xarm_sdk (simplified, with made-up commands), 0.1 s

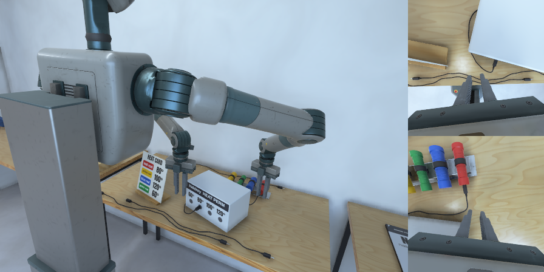R 600 -404 98, 1 -1 -100, -28 -96 0, 24. L 362 -81 134, 1 0 -100, 13 -99 1, 25. Base. Camera -420 -574 739, 84 42 -33, 46 -89 5
right.set_servo_cartesian([599.9, -404.4, 97.5, 179.7, -0.4, -16.2])
right.set_gripper_position(162)
left.set_servo_cartesian([362.1, -80.7, 133.9, 179.7, -0.5, 7.7])
left.set_gripper_position(168)
base.move(0.0, 0.0, 0.0)

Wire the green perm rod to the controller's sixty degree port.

right.set_servo_cartesian([559.7, -418.7, 98.3, 180.1, 0.1, -27.1])
right.set_gripper_position(172)
left.set_servo_cartesian([352.7, -38.7, 137.7, 180.1, 0.0, 20.3])
base.move(0.1, 0.1, 0.0)
